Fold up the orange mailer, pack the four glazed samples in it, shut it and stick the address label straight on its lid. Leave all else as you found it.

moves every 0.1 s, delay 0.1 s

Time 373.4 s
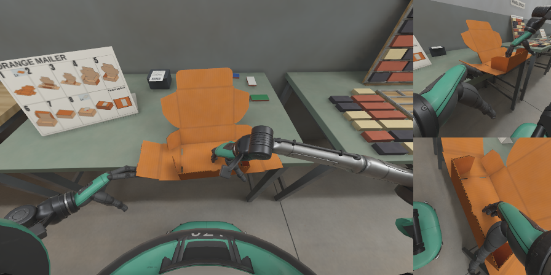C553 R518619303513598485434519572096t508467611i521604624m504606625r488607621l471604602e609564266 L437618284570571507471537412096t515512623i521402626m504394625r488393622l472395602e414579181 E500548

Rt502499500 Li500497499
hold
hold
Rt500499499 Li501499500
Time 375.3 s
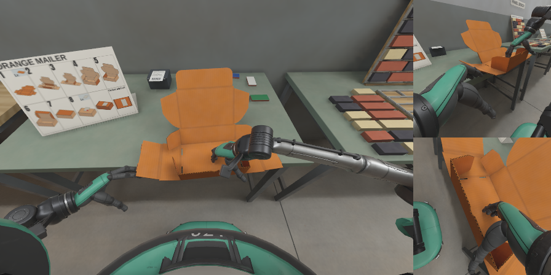C553 R518619303513598485433520572096t510466611i521604624m504606625r488607621l471604602e609564266 L437618284570571507471537412096t515512623i521404626m504394625r488393622l472395602e414579181 E500548

Li500500501
hold
Li501500500
Li500498499
R500503499499502500500 Li501495498
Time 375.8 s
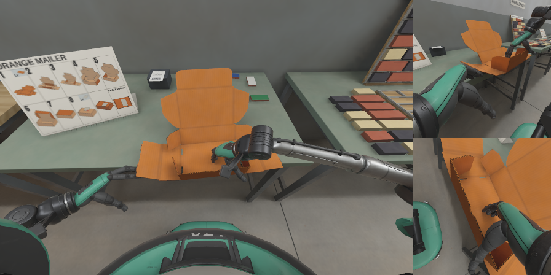C553 R518619303513598485433520572096t510466611i521604624m504606625r488607621l471604602e609564266 L437618284570571507471537412096t515512623i521404627m504394625r488393622l472395602e414579181 E500548

R498506498499506500500
R498508497499506499500 Li500495498
R499507498 Li500497499
R500507498498501499500 Li500498500
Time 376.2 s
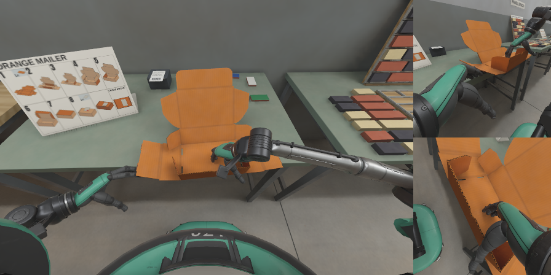C553 R517619303511598485438518576096t510466611i521604624m504605624r488607621l471604602e609565267 L437618284570571507471537412096t515512623i521400625m504394625r488393622l472395602e414579182 E500548

Li500500501
R501507499t499500500 Li500502501
Rt498500499
hold
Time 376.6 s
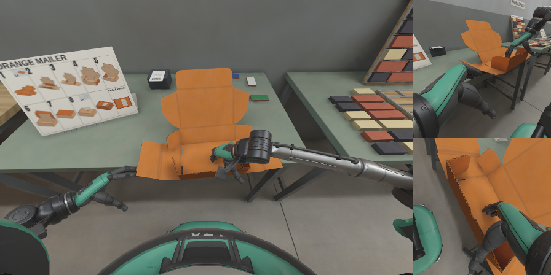C553 R517620303510599486438517577096t510466611i521604624m504604624r488607621l471604602e609565266 L437618284570571507471537412096t515512623i520400626m504394625r488393622l472395602e414579182 E500548

Rt498499499
hold
Rt499500499 L500499502501501500500t500495502i501503501m500502500r500502500l500502501
R501507499 L504493508506506501500t500489502i501506500m500508500r500508500l500506503
R501508499 L508486515511511501500t500486501i501509499m500512500r500512500l500509505
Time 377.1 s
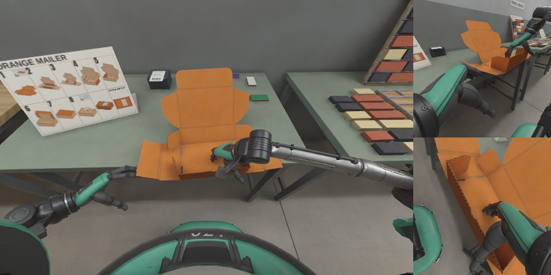C553 R517620303510599486438517577096t508465609i521604624m504604624r488607621l471604602e609565266 L437618284570571507470539413095t515509624i520403627m504395625r488395622l472396602e414579182 E500548

L510483520514514501500m500512500r500512500
L511483521515515501500t500492499i500506499m500512500r500512500
R501508499496500498500 L512483520515516502500t500490500i500509500m500512500r500512500l500507503
L514483520515515502500t500493500i500504500m500512500r500512500l500511503
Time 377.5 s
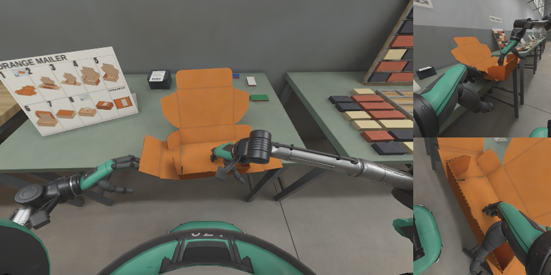C553 R517620303510599487438517577096t507465608i521604624m504604624r488607621l471604602e609565266 L442611292571570507453555431067t515495624i521415626m504411625r488411622l472404607e409585192 E500548

L516483520515515502500t500495500i500504500m500505500r500505500l500511502
L518483519515515501500t500497500m500504500r500504500l500505500
L519484519515515501500t500497500l500503499
L519485518514514502500t500498500i500502500l500502500
